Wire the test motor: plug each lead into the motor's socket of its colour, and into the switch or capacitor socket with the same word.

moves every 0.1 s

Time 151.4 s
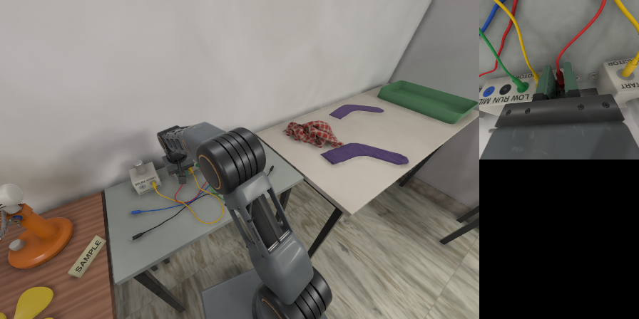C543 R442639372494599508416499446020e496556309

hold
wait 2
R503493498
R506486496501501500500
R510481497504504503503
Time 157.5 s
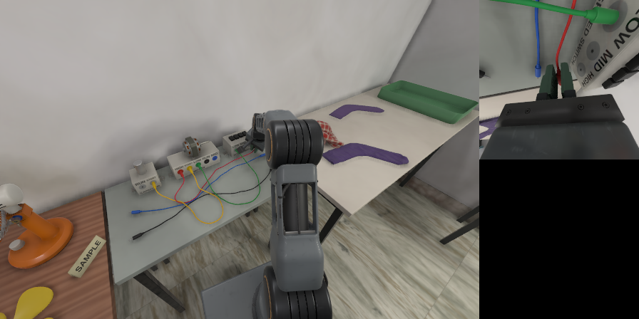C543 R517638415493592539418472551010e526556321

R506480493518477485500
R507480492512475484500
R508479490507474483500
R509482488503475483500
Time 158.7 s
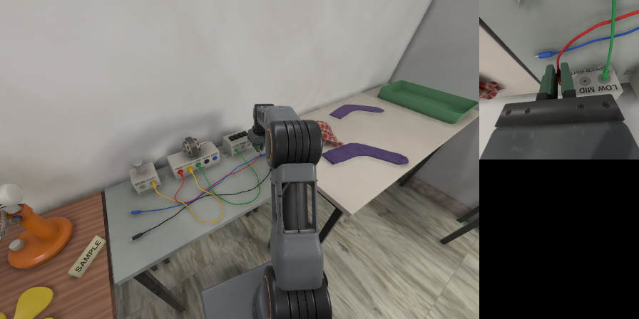C543 R520635411498599512412504453010e526557322

R496507502483489497500
R497506503490494499500
R497506505
R498503504
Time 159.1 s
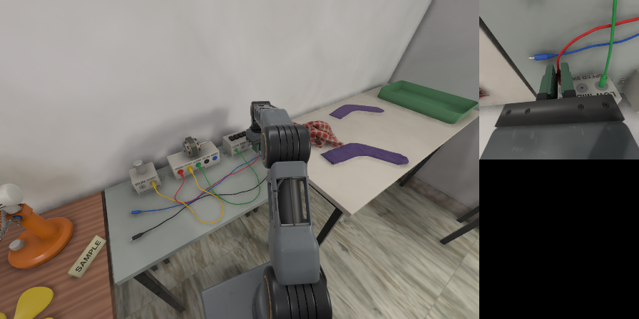C543 R518637412499600500416499446010e525565331

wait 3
R500500500
hold
hold
R498502503
R496505507
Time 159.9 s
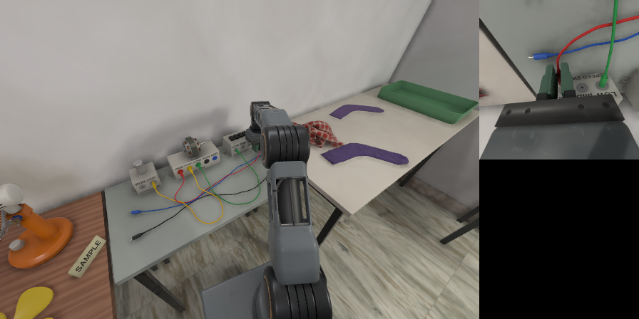C543 R518637413499600500416499446010e525566331

R495505509
R495502508
R495500507
R495501508
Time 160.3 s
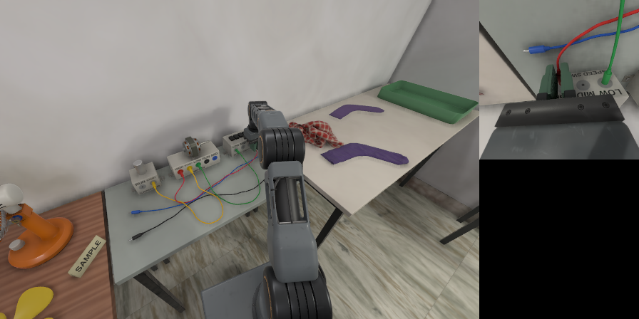C543 R516639416499600500416499446010e524570334

R495501509501500501500
R493501511502500501500
R493501511503500501500
R492502514
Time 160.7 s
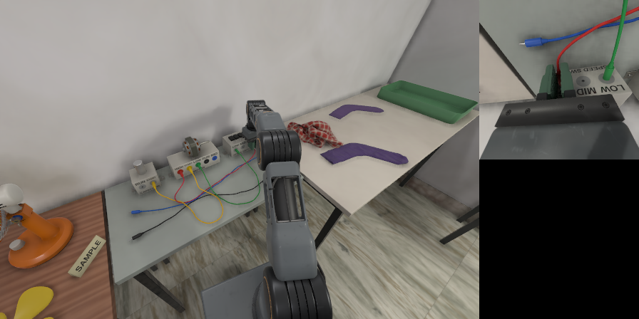C543 R514639419498600500416499445010e523573337

R492502512503500502500
R492502513
R491502513
hold
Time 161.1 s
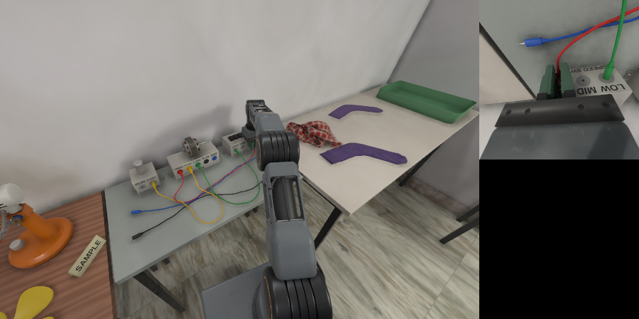C543 R514639420498600499416498445010e522575338

hold
R494502509504500501500
R497501504503500500500
R499501501502500500500
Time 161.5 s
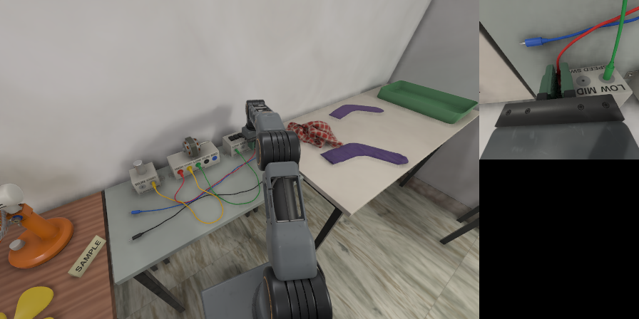C543 R514639419499600500416499446010e523573337

R500501499
R500501499500500501500
R500500499
hold
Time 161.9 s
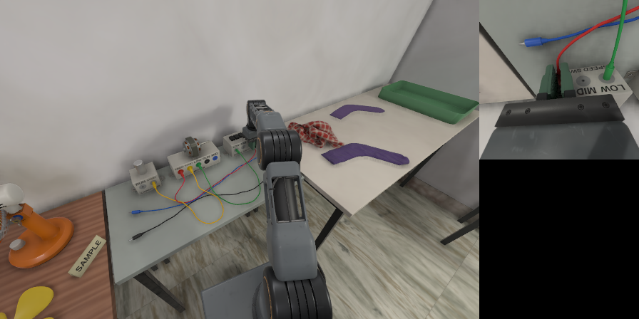C543 R515639418498600500416499446010e523572336

R500500499
R500500499500500500510
hold
R500500500
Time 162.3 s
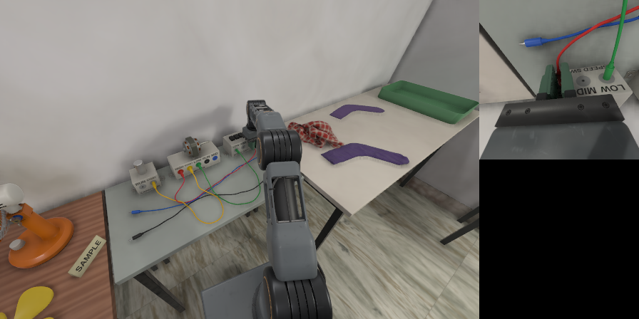C543 R515639418498600500416499446015e523572336

hold
R499500500
hold
hold
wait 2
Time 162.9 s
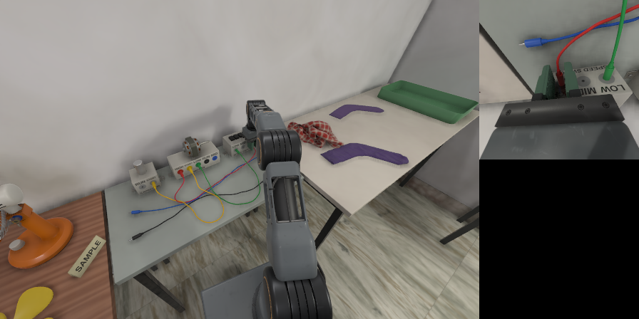C543 R514639418498600500416499446020e523572336

R502493498500500500504
R503486497501500500500
R503486498505503500500
R501491500510507501500
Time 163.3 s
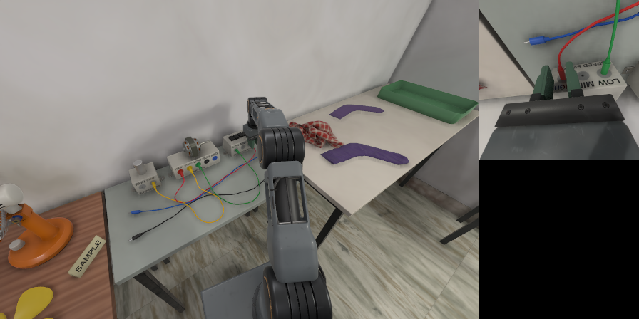C543 R515634418498600505414501448024e524569333

R501492501517512502500
R502491501522517504500
R502490500524521507500
R503489499523522509500
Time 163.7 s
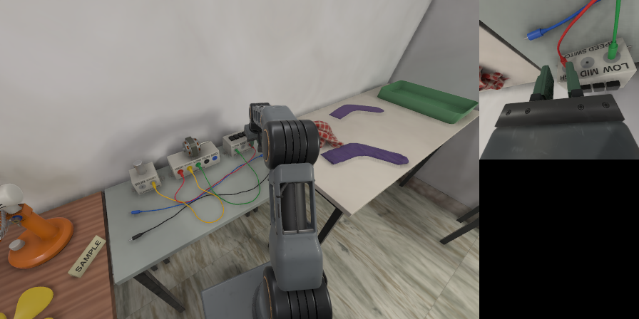C543 R516631418497593536404506474024e525557322

R504488497519524512500
R505487496514526514500
R506489493508528516500
R507491491503529517500
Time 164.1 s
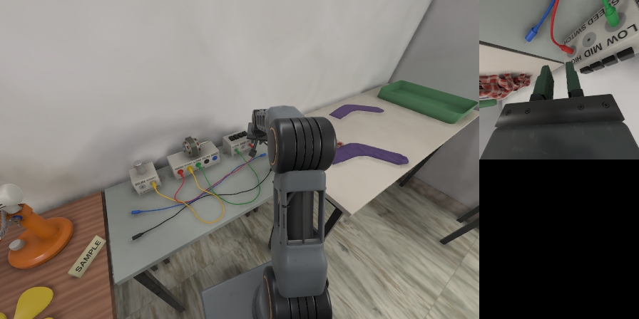C543 R519626416496585553402488513024e526550313

R509495489499529517500
R510500489496529516500
R510505489492530514500
R509509490490530512500
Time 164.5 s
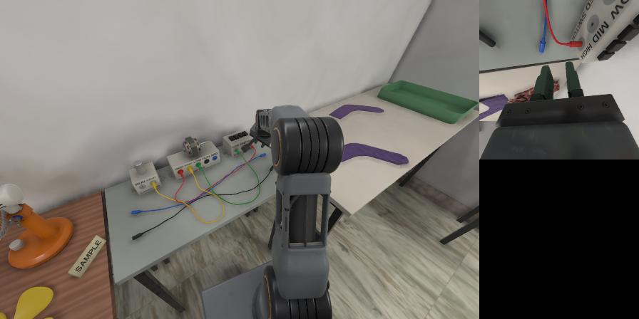C543 R523626411500589547421471554024e527548310

R508511491490529509500
R507511492491527506500
R505509494494520504500
R504506496497513502500
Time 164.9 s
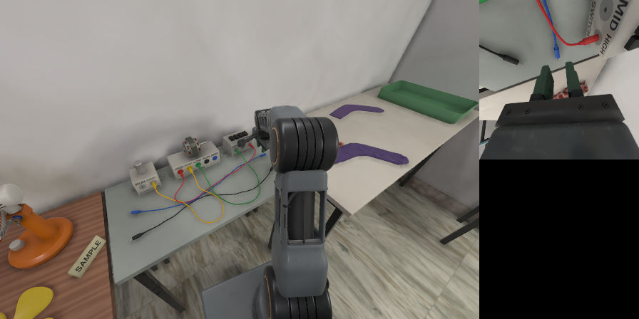C543 R525631408506593536446473580024e527550313

R502503497
R500501499499502500500
hold
hold
